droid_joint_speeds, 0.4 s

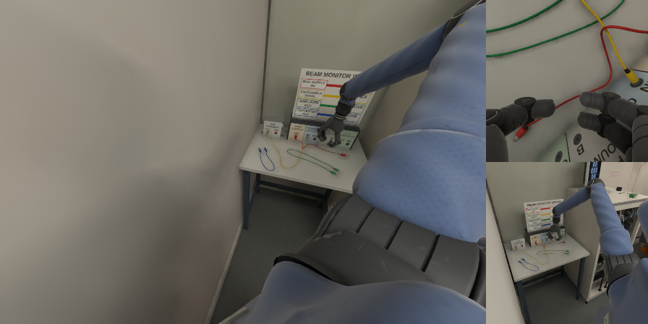R joints -12 117 -38 81 -34 32 109, 475 -1022 79, 11 -3 -99, 95 -27 12, 30, tips 0 -27 159, 15 25 160, -15 25 160. Torso joints 687. Base. Head -39 40. Camera 121 -64 662, 60 -47 -65, -62 -78 0

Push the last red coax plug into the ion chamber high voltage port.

[0.46, -0.03, -0.53, 0.06, 0.10, -0.20, 0.77, 0.80, 0.000, 0.000, 0.000, 0.000, 0.000, 0.000, 0.000, 0.000, 0.000, -0.003, 0.000, 0.000, 0.000, 0.00, 0.00]
